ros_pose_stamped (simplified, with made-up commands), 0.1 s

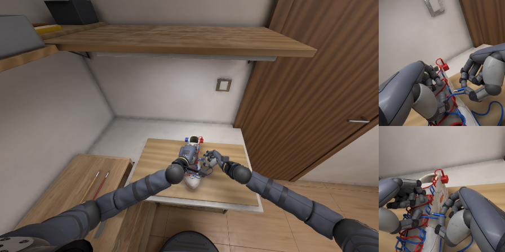R 494 -36 949, 6 80 -60, 99 -10 -3, 0, tips 18 36 106, 19 54 108, 6 44 66, -10 41 60, -21 40 54. L 507 4 970, 38 -27 -88, -91 7 -41, 5, tips 17 -33 106, 18 -61 108, 6 -43 74, -10 -40 66, -21 -39 60. Base. Camera 132 6 1561, 71 6 -70, 8 -100 0
right_pose: {position: {x: 0.4941, y: -0.0365, z: 0.9491}, orientation: {x: -0.667, y: -0.597, z: -0.323, w: 0.308}}
right_gripper: {position: 0.0000}
right_thumb: {thumb_x: 0.0178, thumb_y: 0.0363, thumb_z: 0.1058}
right_index: {index_x: 0.0189, index_y: 0.0535, index_z: 0.1079}
right_middle: {middle_x: 0.0064, middle_y: 0.0436, middle_z: 0.0663}
right_ring: {ring_x: -0.0098, ring_y: 0.0408, ring_z: 0.0597}
right_little: {little_x: -0.0212, little_y: 0.0402, little_z: 0.0541}
left_pose: {position: {x: 0.5066, y: 0.0040, z: 0.9700}, orientation: {x: -0.639, y: 0.730, z: -0.236, w: 0.054}}
left_gripper: {position: 0.0048}
left_thumb: {thumb_x: 0.0174, thumb_y: -0.0327, thumb_z: 0.1061}
left_index: {index_x: 0.0181, index_y: -0.0615, index_z: 0.1081}
left_middle: {middle_x: 0.0062, middle_y: -0.0435, middle_z: 0.0740}
left_ring: {ring_x: -0.0098, ring_y: -0.0398, ring_z: 0.0656}
left_little: {little_x: -0.0215, little_y: -0.0388, little_z: 0.0595}
base: {forward: 0.0000, left: 0.0000, turn_left: 0.000}

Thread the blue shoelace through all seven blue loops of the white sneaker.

right_pose: {position: {x: 0.4999, y: -0.0347, z: 0.9484}, orientation: {x: -0.655, y: -0.598, z: -0.332, w: 0.321}}
right_thumb: {thumb_x: 0.0178, thumb_y: 0.0379, thumb_z: 0.1050}
right_index: {index_x: 0.0192, index_y: 0.0513, index_z: 0.1065}
right_middle: {middle_x: 0.0063, middle_y: 0.0436, middle_z: 0.0668}
right_ring: {ring_x: -0.0099, ring_y: 0.0405, ring_z: 0.0601}
right_little: {little_x: -0.0207, little_y: 0.0402, little_z: 0.0541}
left_pose: {position: {x: 0.5067, y: 0.0040, z: 0.9649}, orientation: {x: -0.639, y: 0.730, z: -0.236, w: 0.054}}
left_gripper: {position: 0.0054}
left_thumb: {thumb_x: 0.0174, thumb_y: -0.0326, thumb_z: 0.1061}
left_index: {index_x: 0.0181, index_y: -0.0613, index_z: 0.1080}
left_middle: {middle_x: 0.0061, middle_y: -0.0436, middle_z: 0.0742}
left_little: {little_x: -0.0211, little_y: -0.0390, little_z: 0.0588}
